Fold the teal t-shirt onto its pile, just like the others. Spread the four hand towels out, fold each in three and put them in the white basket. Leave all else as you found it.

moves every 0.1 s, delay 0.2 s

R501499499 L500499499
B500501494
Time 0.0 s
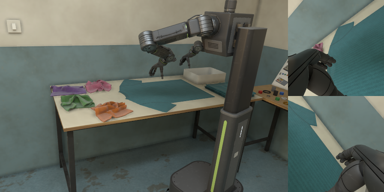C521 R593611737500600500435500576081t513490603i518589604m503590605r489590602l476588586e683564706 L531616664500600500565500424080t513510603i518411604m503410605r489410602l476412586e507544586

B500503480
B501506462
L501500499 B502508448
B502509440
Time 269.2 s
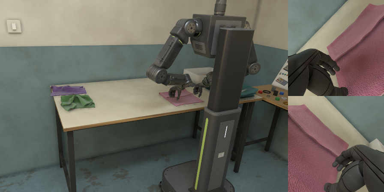C521 R611651669497600507457492590035t513516604i518564605m503564605r489564602l477565592e696588655 L567651647496600507543508410035t513485605i518437605m503437605r489436602l477435592e524588574

R507506485 L507506485
hold
hold
hold
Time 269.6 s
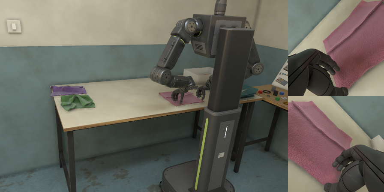C521 R614653662498600505457494590035t513516604i518564605m503564605r489564602l477565592e697588651 L570653641497600505543506410035t513485605i518437605m503437605r489436602l477435592e527588569

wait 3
R499500501 L499500501
hold
hold
R500500500 L500500500
hold
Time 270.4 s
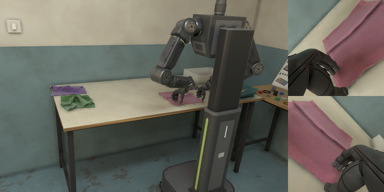C521 R614653662498600505457494590035t513516604i518564605m503564605r489564602l477565592e697588652 L570653641497600505543506410035t513485605i518437605m503437605r489436602l477435592e527588569

hold
R502507502 L498507501
R502513504 L496513502
R502515504 L496515502
R501513503 L498513501
R500510501 L499510500
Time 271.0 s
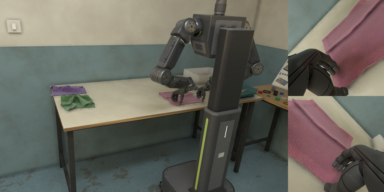C521 R615656663498600505457494590035t513516604i518564605m503564605r489564602l477565592e697588652 L569656641497600505543506410035t513485605i518437605m503437605r489436602l477435592e527588570

R500507500 L500507500
hold
hold
Ri500499500m500499500
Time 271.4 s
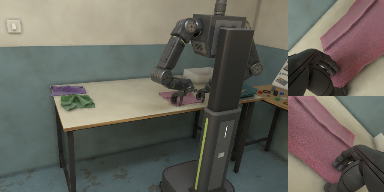C521 R615659664498600505457494590035t512516604i518564605m503564605r489564602l477565592e696588651 L569658642497600505543506410035t512485604i518437605m503437605r489436602l477435592e528588570

Rt500499500
Rt501499501i500499501
hold
Rt500504500i500495500m500495500r500495500l500495500 Lt500495500i500504500m500505500r500505500l500504500
Rt500504500i500494500
Rt500505500i500493500m500495500r500495500l500495500 Li500504500r500505500l500504500
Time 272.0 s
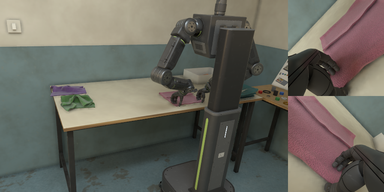C521 R615659663498600505457494590034t512516605i518562606m503562605r489563602l477564592e696588651 L569658642498600505543506410034t512485604i518437605m503438605r489437602l477436592e528588570

Ri500494500m500495500r500495500l500495500 L499504500t501495500i500504500m500504500r500505500l500505500
Rt501505500i500493499m500495500r500495500l500495500 Lt501495500i500504500m500504500r500505500
Rt501505500i500492499m500495500r500495500l500495500 Lt501494500i500504500m500504500r500505500l500505500
Rt501506500m500495501r500495500l500495500 Li500504500m500504500r500505500l500505500
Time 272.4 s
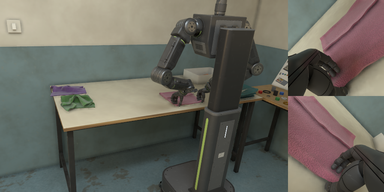C521 R615658663498600505457494590025t512519605i518556606m503556605r489556602l477557592e696588651 L569658641498600505543506410028t512484605i518442605m503443605r489444602l477442592e528588570

Rt500506500i500495500m500496500r500495500l500495500 Lt501493499i500505500m500504500r500505500l500505500
Rt500506500i500495500m500495500r500495500l500495500 Lt500492499m500504500r500505500l500505500
Rt500507500i500495500m500495500r500495500l500495500 Lt500493500i500505500m500504501r500505500l500505500
Rt500508499i500494499m500496500r500495500l500495500 Lt500495500i500505500m500504501r500505500l500505500
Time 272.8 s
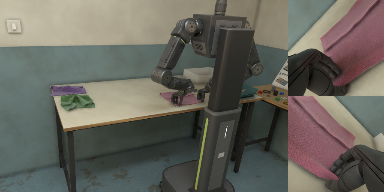C521 R615658663498600505457494590015t512523605i518550606m503550605r489550602l477551592e696588651 L569658641498600505543506410020t512480604i518446605m503447605r489450602l477448592e528588570

Rt500508499i500494499m500495500r500495500l500495500 Lt500495500i500505500m500504500r500506500l500505500
Rt500507499i500494499m500496500r500494500l500495500 Lt500494500i500505500m500505500r500506500l500505500
Rt500506500i499500500m500496501r500494500l500494500 Lt500494500i500506500m500505500r500506500l500506500
Rt500503499i500501500m500495500r500495500l501495500 Lt500494500i500503500r500505500l500506500
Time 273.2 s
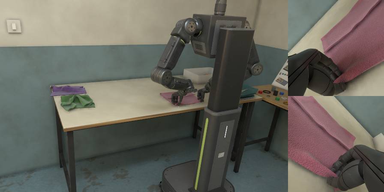C521 R615658664497600506457494590005t513528605i518545606m503545605r489543602l476545592e696588651 L568658642497600506543506410009t512474605i518451606m503452605r489457603l477454592e528588570

Rt500505499i500498500m500499500 Lt500494499i500500499m500505500
Rt501513496i500492498m500497498 Lt500493499m500505500
Rt502521492i499489496m501496497 Lt501492499m500499500
Rt503526489i499487494m501494497 Lt501493498i500503499m500501499r500498499l500498500
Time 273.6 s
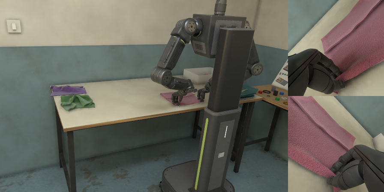C521 R615658664497600506457494590004t512528605i518545606m503544605r489539603l477540592e696588651 L569658642497600506543507410004t512471605i518452605m503456605r489461603l476460592e528588570

Lt502485494i500508498m500504498r500499499l500499500
Lt503478490i499512496m500507497
Lt503477490i499512496
Ri498487495
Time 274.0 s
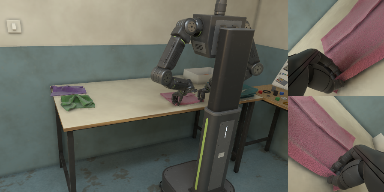C521 R615658664497600506457494590002t513530605i518544606m504544605r489539603l477540592e696588651 L569658642497600506543506410002t512469605i518455605m503455605r489460602l476459592e528588570

hold
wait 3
R500496502498500499500 L499496501498500499500
R499487505497500498500 L497488504496500499500
R497477510495500498500 L495478509495500498500
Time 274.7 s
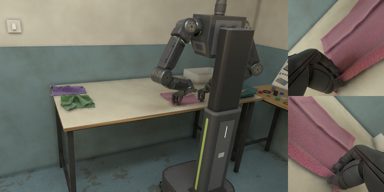C521 R615658664497600506457494590002t512529605i517544606m504544605r489539603l477540592e696588651 L569658642497600506543506410001t511469605i517455605m503455605r489460602l476459592e528588570

R494469514495500498500 L494471513495500498500
R492467517494500498500 L493468517495500497500
R491468520495500497500t503525490e497500506 L492468519495500497500e497500506
R490469523495500497500e495504499 L490469522495500497500e504504504
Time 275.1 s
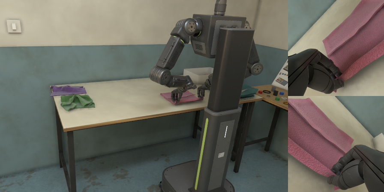C521 R613651667500600501457499590002t512529605i516544606m504544605r489539603l477540592e697587655 L567652644499600501544501410001t511469605i517456605m502455605r489460602l476459592e525588571

R488470526495500497500e491507493 L489471525495500498500e512508503
R487473529495500498500e487509495 L488474528495500498500e514510508
R486477531496500498500 L487478531495500498500e510510516
R486485534496500498500 L486485533495500498500
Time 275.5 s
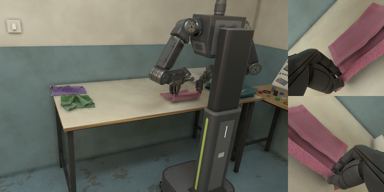C521 R610641674503600495457506590002t512529605i516544606m504544605r489539603l477540592e694589654 L564642652503600495544494410001t511469605i517456605m503455605r489460602l476459592e527589573

R485492535495500498500e477509513 L485492535495500498500e505510527
R483498537494500497500e468516495 L484498536495500498500e522515523
R482502538494500497500e452525468 L484502537494500497500e549522517
R484505537494500497500e439527453 L484505535494500497500e567524517
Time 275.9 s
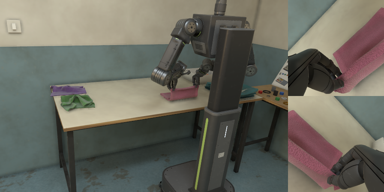C521 R605637685505599489457512590002t512529605i516544606m504544605r489539603l477540592e687592657 L559637662505599489543488411001t511469605i517456605m503455605r489460602l476459592e530593581

R487509533494500497500e434522455 L485509532494500497500e570520521
R489515529495500497500e449513481 L487514528495500498500e543512526
R489520527495500497500e469505509 L489519526495500498500e512505530
R489527525496500498500e485500527 L489526524496500498500e489500530
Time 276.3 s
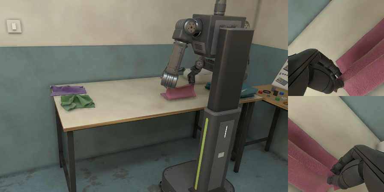C521 R600638697509598482457520588002t512529605i516544606m504544605r489539603l477540592e668600645 L554639674509598482542480412001t511470605i517456605m503455605r489460602l476459592e549600588

R490531523497500498500e493497534 L490530522496500499500e487499527
R493530518497500499500e497496532 L492529517497500499500e490499522
R496525513e498497524 L495524512498500499500e491498517
R498515507 L497515506e493499510
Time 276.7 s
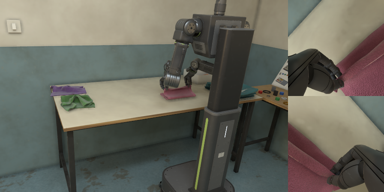C521 R596647705512597477458526587002t512529605i516543606m504544605r489539603l477540592e664600654 L550647682511597477542474413001t511470605i517456605m503455605r489460602l476459592e546600597

Le495499505
R500503500
hold
hold
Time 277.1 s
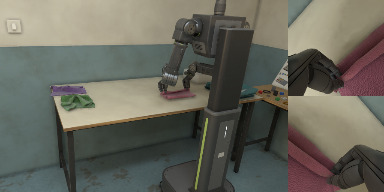C521 R595652707512596475458527587002t512529606i516543606m504544605r489539603l477540592e663599657 L549652684512596475541473413001t511470605i517456604m503455605r489460602l476459592e544599599

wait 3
R501499499
R501499499500500499500
hold
R500499499 L501500499
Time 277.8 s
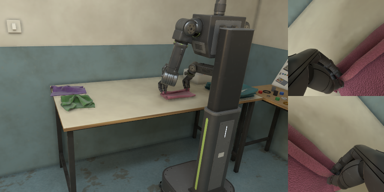C521 R595652707512596476458527587002t512529606i516543606m504544605r489539603l477540592e663599657 L549652684512596475542473413001t511470605i517456604m503455605r489460602l476459592e544599599

hold
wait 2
Rt502523491i500490496m500496498r500502500l499502500 Lt503480492i500506497m501504498r500498501l500498500
R500499499501500501500t501509496i501502499m499506500r499509501l497511501 Lt502494497i500496500m501495500r499490501l498491501
R500499500t500492499i501515500m499516501r499519501l498521501 L500499500501500501500t501509500i500485501m501486501r499483501l499480501
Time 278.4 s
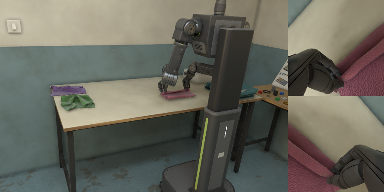C521 R595652707512596476458527587002t512529606i516543606m504544605r489539602l477540592e663599657 L549652684512596475542473413001t512470605i518456604m503455605r489460602l476458592e544599599

R500499500502500501500t500486499i501518500m500513500r500520501l500521500 L500499500502500501500t501515500i500484501m500484501r500478501l501480500
R500499500502500501500t500483500i501517500m500513500r501512499l502513499 L500499500t500517500i500485500m500486500r501486499
R500499500502500501500t500491500i500508500r502507499l501506499 L499499500502500501500t500509500i500492500m500493500r501492499
R500499500502500501500r501505499l501503499 L499499501502500501500i500497500l500497499
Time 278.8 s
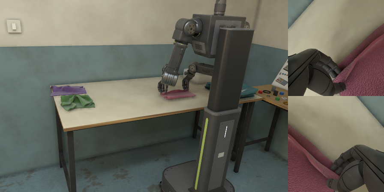C521 R595652708511597477458525587029t512518604i518561606m503559605r489559603l476562592e664599657 L549652684511597477542474413029t513481605i518440605m503439605r489439603l476438593e545599599

R500500500502500501500 L499499501503500501500
R500500500
hold
hold
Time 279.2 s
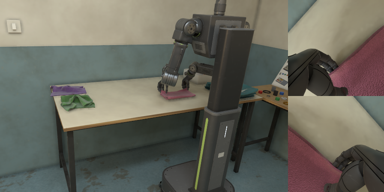C521 R595652708510597479458523588036t512515604i517563606m503563605r490564602l477565591e664599656 L549652685510597479542477412035t513485604i518437605m503437605r489436602l476435592e544599598

R500499500501500500500
hold
hold
hold
R498497503t500498500i500502500m500503500r500502500l500503500 L498497505501500501500t500502500i500498500m500498500r500498500l501497500
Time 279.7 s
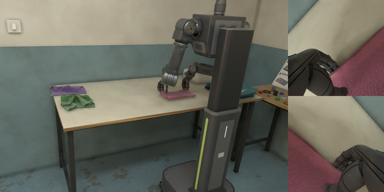C521 R594652708510597480458522588036t512515604i517563606m503563605r490564602l477565591e664599656 L549652685510597479542477412035t513485604i518437605m503437605r489436602l476435592e544599598

R496495507501500501500t500495500i500505500m500505500r500505500l500506500 L497495510t500505500i500495500m500495500r500495500l501496500
R494493510502500501500m500505500 L496493514502500501500
R492493510503500502500 L497493514503500501500l500497500
R492495505504500502500 L502494511504500502500e499499507
R492497499504500502500 L508496507504500502500e498499504
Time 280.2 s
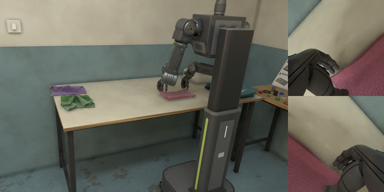C521 R593650711509598482457521588045t512510604i517568606m503568605r490568602l477571591e663599658 L548651689509598481542479412044t512489604i518432605m503432605r489432602l477431592e544599601

R494499494 L512498503504500502500e498499502
R495500492503500501500 L514500500e498500500
R497500494502500501500 Le498500500
R499500496 L506500499501500500500
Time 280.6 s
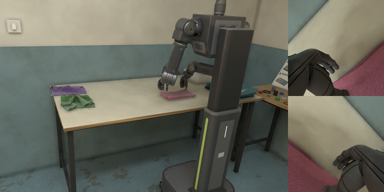C521 R590650710508599485457517589046t512510604i517568606m503569605r490569602l477571591e662599657 L550650691507599485543484411045t512489604i518432605m503432605r489431602l477429592e544599602

hold
hold
L501500499
hold
R501502499 L501503499
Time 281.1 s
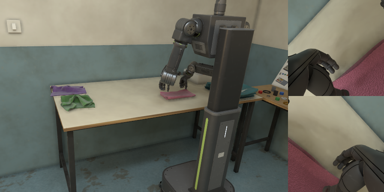C521 R590650710507599486457516589046t512510604i517568606m503569605r490569602l477571591e662599656 L552650691507599486543484411045t512489604i518432605m503432605r489431602l477429592e543599602

R501508498 L501508498
R501514498 L501514498
R500517498e500499502 L501518498
R501517498e502498506 L501517498
R501515499e504498509 L500515498
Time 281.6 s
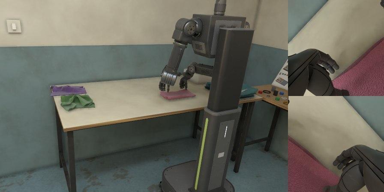C521 R590653709507599486457516589046t512510604i517568606m503569605r490569602l477571591e662600656 L552653691507599486543484411045t512489604i518432605m503432605r489431602l477429592e544599602

R501511499e503498508 L500511499
R500507499e502499506 L500507499
hold
Li500499500m500499500
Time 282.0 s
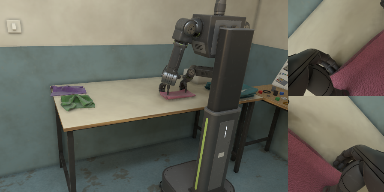C521 R590658709507599486457516589046t512510604i517568606m503569605r490569602l477571591e663599658 L552658690507599486543484411045t512490604i518432605m503432605r489431602l477429592e545599602

hold
hold
Rt501506500i500495500m500495500r500495500l500494500 Lt500495500i500505500m500505500r500505500l500505500
hold
Rt500506500i500495500m500495500r500495500l500494500 Lr500505500l500505500
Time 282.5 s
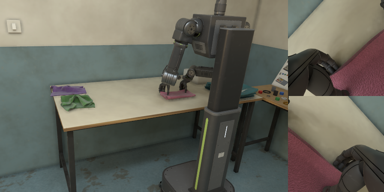C521 R590658709507599486457515589045t512510604i517568606m503568605r490568602l477570592e663599659 L552658691507599487543485411044t512490604i518433605m503433605r489432602l477431592e545599602

Rt500505500i500494500m500495500r500495500l500494500 Lt500495500i500505500m500505500r500505500l500505500
Ri500494500m500495500r500495500l500494500 Lm500505500r500505500l500505500
Rt500505500i500494500m500495500r500494500l500495500 Li500504500m500505500r500505500l500505500
Ri500494500m500495500r500494500l500495500 Lt500495500i500504500m500505500r500505500l500505500
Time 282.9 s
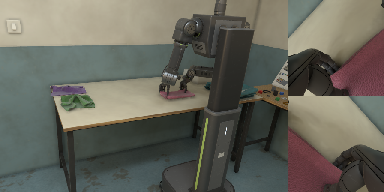C521 R590658709507599486457516589034t512514605i517560606m503561605r490561602l477561592e663599659 L552658690507599486543485411036t512488605i518438605m503439605r489439602l477438592e545599602

Rt500505500i500494500m500495500r500494500l500495500 Lt500494500i500504500m500505500r500505500l500505500
Rt500506500i500494500m500495500r500494500l500495500 Li500504500m500505500r500506500l500505500
Rt500507500i500493500m500495500r500494500l500495500 Lt501493500i500504500m500505500r500506500l500505500
Rt500507500i500493500m500495500r500494500l500495500 Lt501498500i500504501m500505500r500506500l500505500
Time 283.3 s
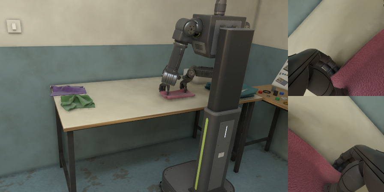C521 R590658709507599486457516589026t512516605i517553606m503555605r490554603l477555592e663599659 L552658690507599486543484411030t512487605i518443605m503445605r489445602l477444592e545599602

Rt500508500i500493500m500495500r500494500l500495500 Li500504501m500505500r500506500l500505500
Rt500509499i500492499m500495500r500494500l500495500 Li500505500m500506500r500506500l500505500
Rt500504499i500492498m500495500r500494499l500495500 Li500507499m500506499r501506500l500505500
Ri500492498m500494500r500494499l500495500 Li500507499m500506499r501506499l500505500
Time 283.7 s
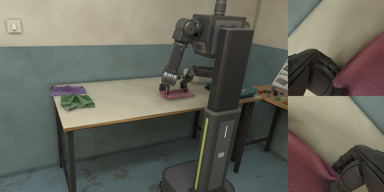C521 R590658709507599486457516589016t512519606i517547606m503549606r489547603l477549592e663599659 L552658690507599486543484411025t512487605i518448606m503450606r489452603l477450592e545599602

Ri500493498m500494500r500494499l500495500 Li500506500m500506500r500506499l500505500
Rm500494499r500495500l500495500 Li500505500m500505500r500506500l500505500
R501501499i500498499m500494499l501496500 Li500505500m500506500r500504500l501506500
Rt501515497i499493497m500497498 Li500506499m500506499
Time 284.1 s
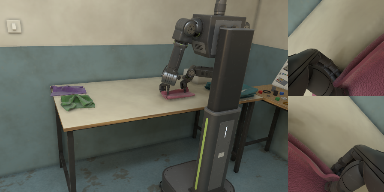C521 R590658709507599486457516589013t512517605i518543606m503543606r489540602l476543592e663599659 L552658690507599486543484411020t513488605i518455606m503457606r489459602l476456592e545599602

Rt502525494i498489496m501495497 Li500506498
Rt503532490i498486494m501493496 Lt500486498
Lt501475495i499507497m501505497
Rt502530489i499486493 Lt502467492i498511495m501508496
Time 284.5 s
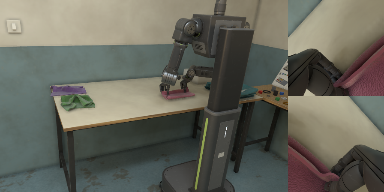C521 R590658709507599486457516589009t513519605i517540605m503541605r489539603l477540592e663599659 L552658690507599486543484411015t513488605i518460605m503460606r490462602l477461592e545599602

Rt502530489m501492496 Lt503468491i498512495
Rt502530489 Li498512494m502509495
Lt502469490i496513493
Ri497485493 Lt502469490i497514493
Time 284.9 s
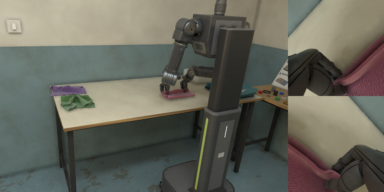C521 R590658709507599486457516589008t514521605i518541605m502541606r489539603l477540592e663599659 L552658690507599486543484411009t513482605i518460605m502460606r490462602l477461592e545599602

hold
Rm502492496
Rt502531489m502491496 Lt502469490
hold
